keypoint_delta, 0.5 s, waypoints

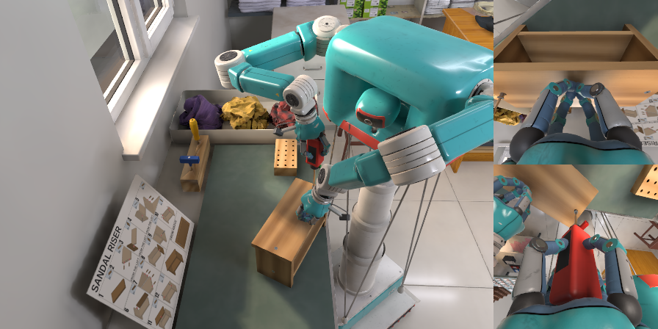R 153 744 850, 23 97 2, 63 -17 76, 35, tips 0 -23 122, 23 0 121, 0 26 122, -26 0 122. L 114 899 723, -30 94 18, 20 25 -95, 0, tips 0 3 122, 6 0 122, 0 -4 123, -6 0 123. Base. Camera 1090, -5 68 73, 100 7 0

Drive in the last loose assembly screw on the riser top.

R500510500508498513492503489t500534478i458502466m498455466r544502466 L500505500502500500502500500t500469472i459500455m500541452r542500452 B500500500
